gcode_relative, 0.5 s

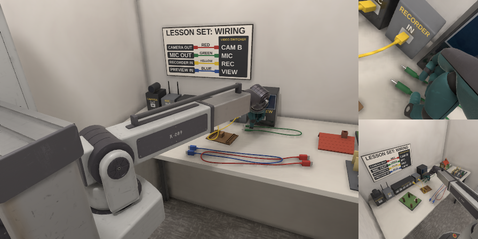R 781 -141 29, -2 5 -100, 96 28 -1, 9, tips 17 28 104, 18 67 105, 6 36 87, -8 31 78, -18 32 70. Base. Camera -276 -492 596, 73 54 -43, 56 -82 -8

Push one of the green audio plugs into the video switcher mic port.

G91 G1 X-2.9 Y4.4 Z-7.9 A0.1 B0.2 C-0.2 S8.9
